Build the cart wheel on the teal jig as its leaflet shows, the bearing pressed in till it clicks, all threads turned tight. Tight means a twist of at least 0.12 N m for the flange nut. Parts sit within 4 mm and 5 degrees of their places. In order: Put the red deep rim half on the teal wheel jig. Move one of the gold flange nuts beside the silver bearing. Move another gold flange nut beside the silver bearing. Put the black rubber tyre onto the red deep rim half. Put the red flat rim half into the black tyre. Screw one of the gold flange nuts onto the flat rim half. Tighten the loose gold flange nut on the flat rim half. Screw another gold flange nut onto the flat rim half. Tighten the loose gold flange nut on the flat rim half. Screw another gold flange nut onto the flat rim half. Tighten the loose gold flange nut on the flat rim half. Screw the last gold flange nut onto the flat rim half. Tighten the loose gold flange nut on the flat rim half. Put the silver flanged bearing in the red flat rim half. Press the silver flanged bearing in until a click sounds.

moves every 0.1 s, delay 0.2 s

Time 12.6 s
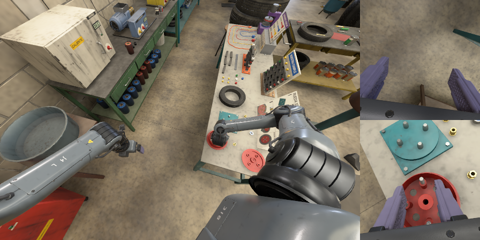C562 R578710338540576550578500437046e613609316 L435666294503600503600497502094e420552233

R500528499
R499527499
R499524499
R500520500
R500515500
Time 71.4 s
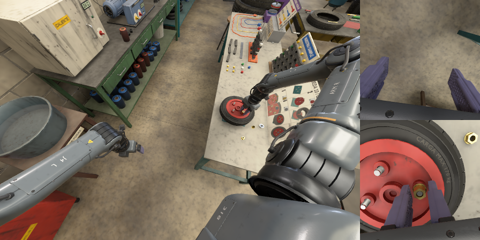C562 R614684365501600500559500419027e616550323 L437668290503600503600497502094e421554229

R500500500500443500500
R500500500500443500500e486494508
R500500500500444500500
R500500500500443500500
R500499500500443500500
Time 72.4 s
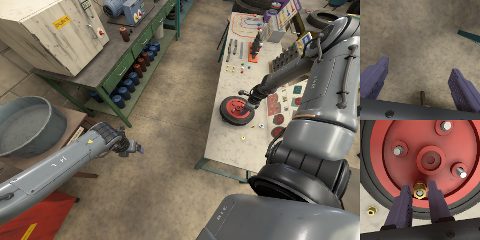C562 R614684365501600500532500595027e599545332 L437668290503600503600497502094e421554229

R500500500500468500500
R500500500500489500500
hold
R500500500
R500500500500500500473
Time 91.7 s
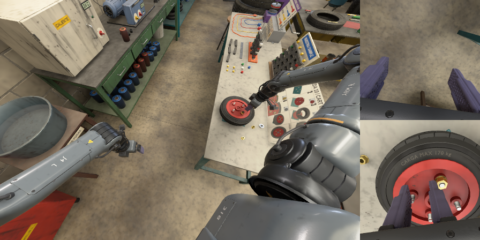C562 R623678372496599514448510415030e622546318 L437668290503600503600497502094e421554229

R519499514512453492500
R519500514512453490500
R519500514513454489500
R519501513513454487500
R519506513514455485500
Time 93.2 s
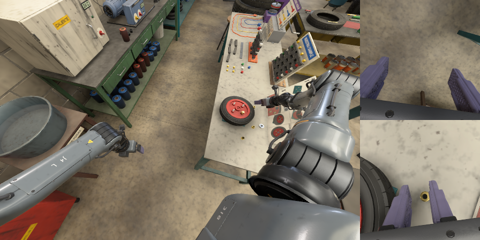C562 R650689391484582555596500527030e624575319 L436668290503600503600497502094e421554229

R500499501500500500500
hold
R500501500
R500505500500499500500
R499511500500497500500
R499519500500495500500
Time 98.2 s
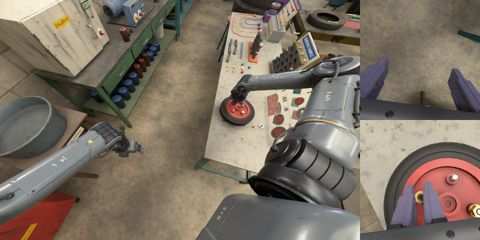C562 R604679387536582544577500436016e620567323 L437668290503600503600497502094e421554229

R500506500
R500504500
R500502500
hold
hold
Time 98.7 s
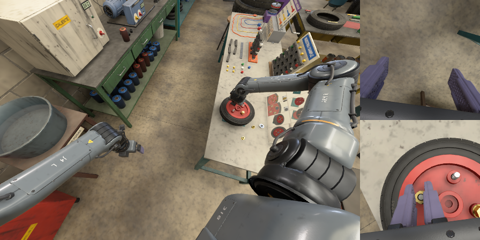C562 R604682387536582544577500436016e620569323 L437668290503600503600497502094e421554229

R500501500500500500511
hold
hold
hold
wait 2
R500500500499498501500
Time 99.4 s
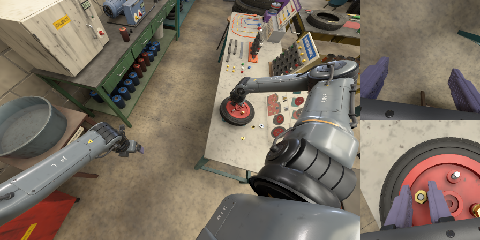C562 R604682387536582544577500436027e620570323 L437668290503600503600497502094e421554229

R499500500496494503500
R498501500491488506500
R497501500487482508500
R497501499485478508500
R497500498484477508500
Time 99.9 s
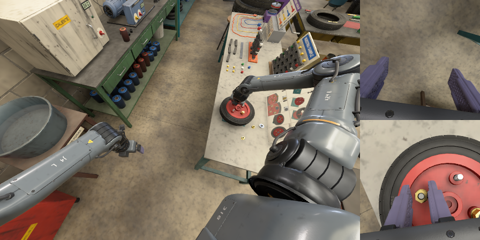C562 R603683387523589538587499450027e620562323 L437668290503600503600497502094e421554229

R498500498485474506500
R498500499488468503500
R498501498491463501500
R498501498493461500500
R499501499494460499500
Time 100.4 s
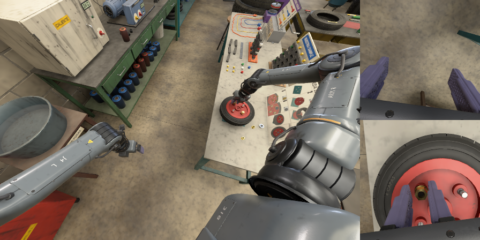C562 R602683386499598520600500505027e619559323 L436668290503600503600497502094e421554229

R500501499495460498500
R500501499495460497500
R500501499495460496500
R501501499496460495500
R502501499497460495500
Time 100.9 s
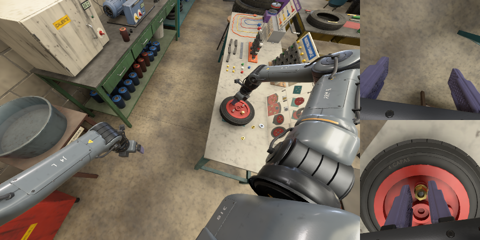C562 R602683385494600506568500573027e618565325 L437668290503600503600497502094e421554229

R502501499498465495500
R501501499498473496500
R500500499499483498500
R500500499500493499500
R501500500500498499500
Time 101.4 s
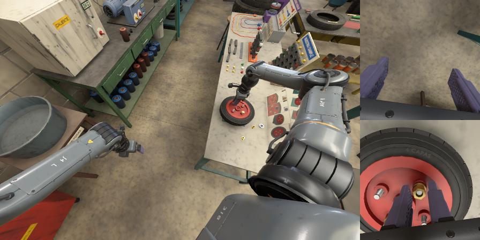C562 R602684385499600500519500598027e619577323 L436668290503600503600497502094e421554229

hold
hold
hold
R500500501500500500473
hold
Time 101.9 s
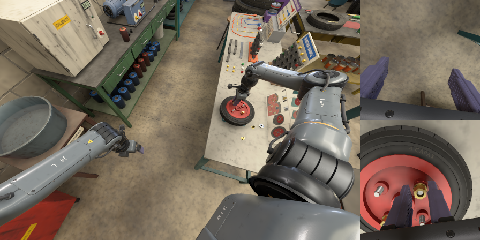C562 R603684385500600500517500599027e619578323 L437668290503600503600497502094e421554229

hold
hold
hold
hold
hold
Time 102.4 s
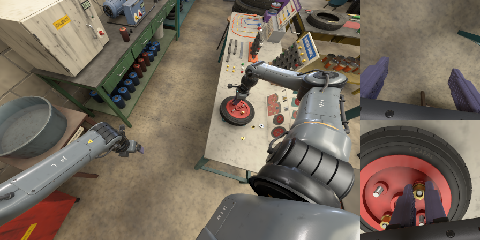C562 R603684385500600500517500599016e619578323 L437668290503600503600497502094e421554229

hold
R500500500500513500500
R500500500500535500500e499497502
R500500500500549500500
R500500500500554500500
R500500500500555500500e502505497
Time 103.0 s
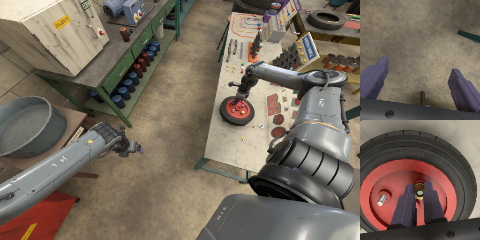C562 R603684385500600500558500582016e619577323 L436668290503600503600497502094e421554229

R500500501500555500500
R500500501500555500500
R500500501500554500500
R500500501500554500500
R500500501500555500500
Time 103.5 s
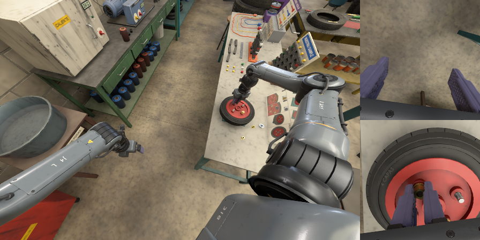C562 R603684385500600500600500490016e620582322 L437668290503600503600497502094e421554229

R500500501500555500500e501518494
R500500501500555500500
R500500501500554500500
R500500501500554500500e499508499
R500500501500555500500e500500500
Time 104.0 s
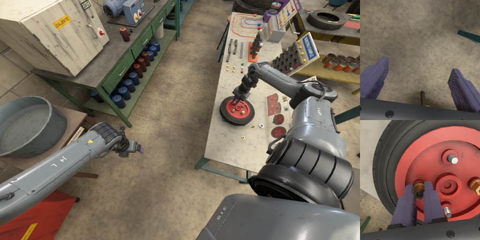C562 R603684385500600500541500409016e620590319 L436668290503600503600497502094e421554229

R500500501500555500500e500498501
R500500501500554500500e499500502
R501500501500555500500e500500500
R501500501500555500500e499503501
R501500501500555500500e500500500
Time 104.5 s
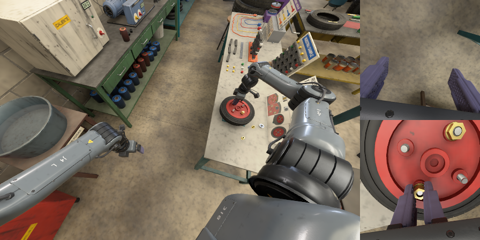C562 R602684385500600500442500419016e620590319 L436668290503600503600497502094e421554229

R500500501500542500500
R500500500500520500500
hold
hold
hold
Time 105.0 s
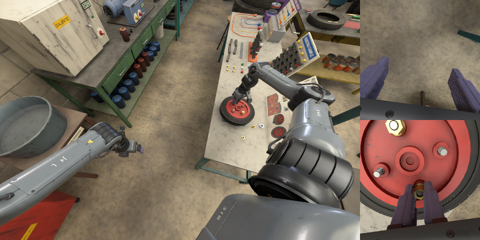C562 R603684385500600500406500466016e620591319 L437668290503600503600497502094e421554229

R500499501500499500511
hold
R500499501500500500500
hold
hold
R501500500
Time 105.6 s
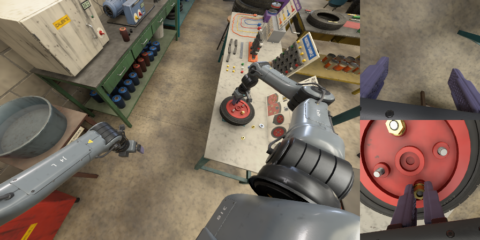C562 R602684385500600500406500465023e620591319 L436668290503600503600497502094e421554229

R500501499500487500500
R500500499500465500500
R500500500500451500500
R500500500500446500500
R500500500500445500500
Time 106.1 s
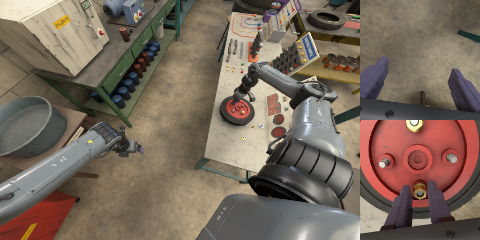C562 R603684385500600500431500428027e621587320 L437668290503600503600497502094e421554229

R500500500500445500500
R500500500500445500500
R500500500500446500500
R500500500500446500500
R500500500500445500500
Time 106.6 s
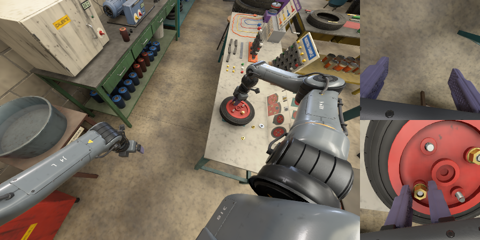C562 R603684385500600500528500404027e620580322 L437668290503600503600497502094e421554229

R500500500500445500500
R500499501500446500500
R500500501500446500500
R500500500500445500500
R500500500500445500500
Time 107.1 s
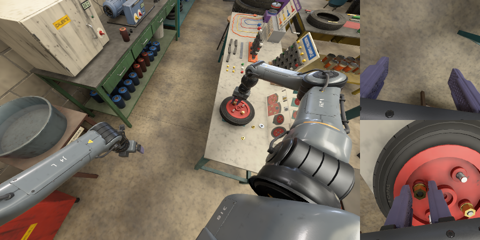C562 R603684385500600500597500476027e619578323 L437668290503600503600497502094e421554229

R500500500500445501500
R500500500500446501500
R500500500500446500500
R500500500500445500500
R500500500500445500500
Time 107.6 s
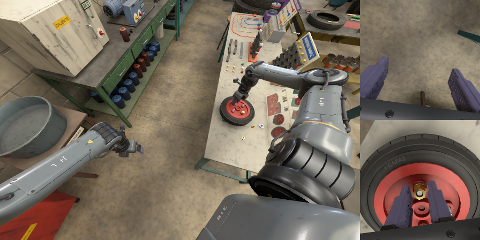C562 R603684385500600500569500572027e619577324 L437668290503600503600497502094e421554229

R500500500501458500500
R500500500500480500500
hold
hold
hold
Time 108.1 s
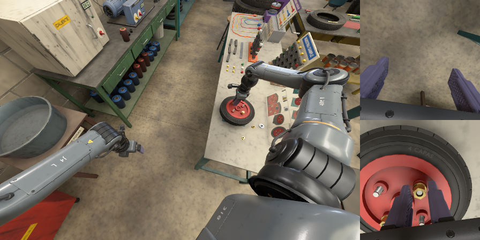C562 R603684385500600500516500599027e619576324 L437668290503600503600497502094e421554229

R500500501500500500473
hold
R500500500
hold
hold
hold
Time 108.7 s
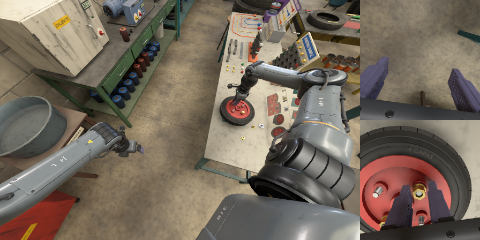C562 R603684385500600500517500599024e619577324 L437668290503600503600497502094e421554229

hold
hold
R500500501501513500500
R500500501501535500500
R500500501500550500500
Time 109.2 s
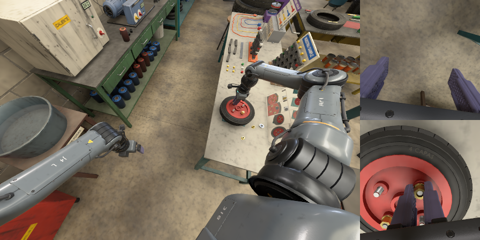C562 R603684385500600500524500597016e619576324 L437668290503600503600497502094e421554229

R500500501500554500500
R500500501500555500500
R500500501500555500500
R500500501500554500500
R500500501500554500500
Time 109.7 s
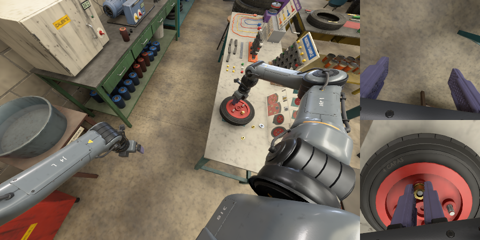C562 R603684385500600500595500531016e619577324 L437668290503600503600497502094e421554229

R500500501500555500500
R500500501500555500500
R500500501500555500500
R500500501500554500500e501502498
R500500501500555500500
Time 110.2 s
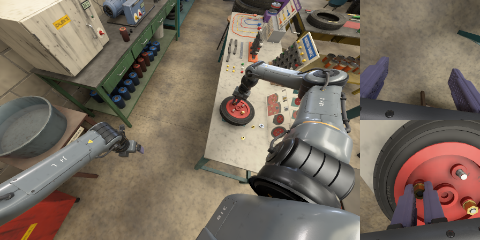C562 R603684385499600500575500433016e619577323 L437668290503600503600497502094e421554229

R500500501500555500500e502506497
R500500501500555500500
R500500501500555500500
R500500501500554500500
R500500501500554500500
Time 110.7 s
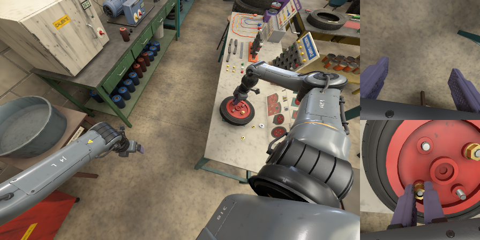C562 R603684385500600500479500402016e620580322 L437668290503600503600497502094e421554229

R500500501500555500500
R500500501500555500500
R500500501500542500500
R500500501500520500500
hold
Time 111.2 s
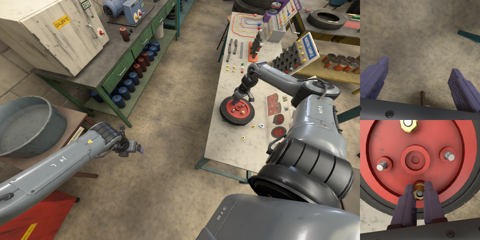C562 R603684385500600500408500462016e621587320 L437668290503600503600497502094e421554229

hold
R500500501500500500511
hold
hold
hold
hold
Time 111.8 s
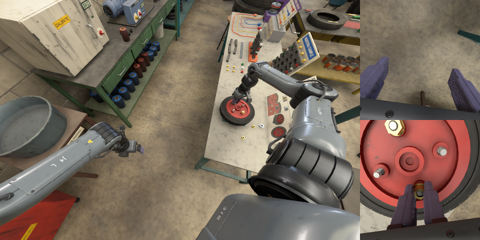C562 R603684385500600500406500466016e620588320 L436668290503600503600497502094e421554229

R500500499500499500500
R500500499500495500500
R500500500500476500500
R500500500500456500500
R500500500500447500500
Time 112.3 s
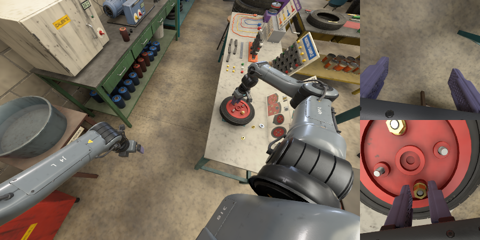C562 R603684385500600500409500459027e620587320 L437668290503600503600497502094e421554229

R500500500500446500500
R500500500500446500500
R500500500500445500500
R500500500500445500500
R500500500500446500500
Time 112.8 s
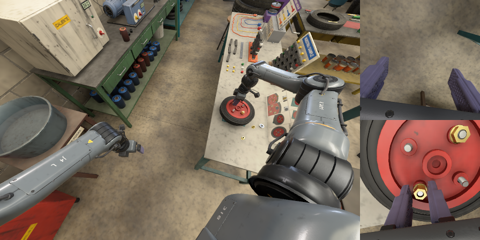C562 R603684385500600500486500401027e620579322 L437668290503600503600497502094e421554229

R500499500500446500500
R500499501501445500500
R500500500500445500500
R500500500500445500500
R499501500500446500500
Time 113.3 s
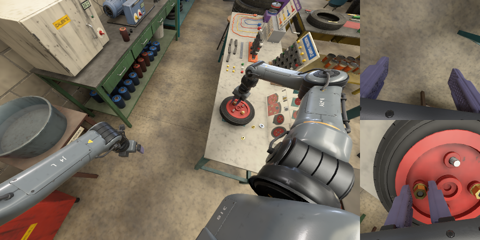C562 R603684385500600500579500439027e619577323 L437668290503600503600497502094e421554229

R500500501500446500500
R500500500500446500500
R500500500500445500500
R500500501500445500500
R500500500500446500500
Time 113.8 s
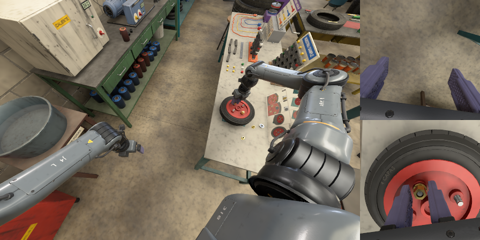C562 R603684385500600500593500538027e619576324 L437668290503600503600497502094e421554229

R500500500500445500500
R500500500500449500500
R500500500500469500500
R501500500500489500500
hold
